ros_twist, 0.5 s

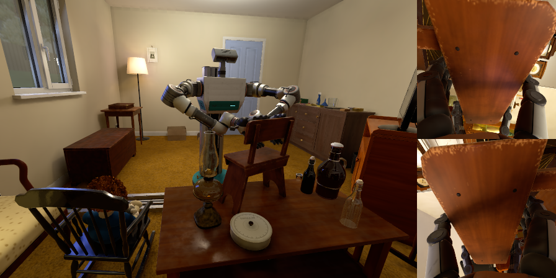R 718 -82 445, 93 34 -11, -11 -2 -99, 126, tips 0 -75 145, 23 74 147, 0 74 147, -23 74 147. L 697 51 444, 99 -3 -11, 11 2 99, 126, tips 0 76 145, 23 -74 147, 0 -74 147, -23 -74 147. Base. Camera 1436 -640 652, -90 35 -28, 36 93 2

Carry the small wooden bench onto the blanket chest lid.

right_twist: {linear: {x: 0.001, y: 0.000, z: 0.000}, angular: {x: 0.00, y: 0.00, z: 0.00}}
right_gripper: {position: 0.122}
right_thumb: {thumb_x: 0.000, thumb_y: 0.010, thumb_z: 0.000}
right_index: {index_x: 0.000, index_y: -0.010, index_z: 0.000}
right_middle: {middle_x: 0.000, middle_y: -0.010, middle_z: 0.000}
right_ring: {ring_x: 0.000, ring_y: -0.010, ring_z: 0.000}
left_twist: {linear: {x: 0.001, y: 0.000, z: 0.000}, angular: {x: 0.00, y: 0.00, z: 0.00}}
left_gripper: {position: 0.125}
left_thumb: {thumb_x: 0.000, thumb_y: -0.001, thumb_z: 0.002}
left_index: {index_x: 0.000, index_y: 0.010, index_z: 0.000}
left_middle: {middle_x: 0.000, middle_y: 0.010, middle_z: 0.000}
left_ring: {ring_x: 0.000, ring_y: 0.010, ring_z: 0.000}
cmd_vel: {linear: {x: 0.000, y: 0.000}, angular: {z: 0.000}}
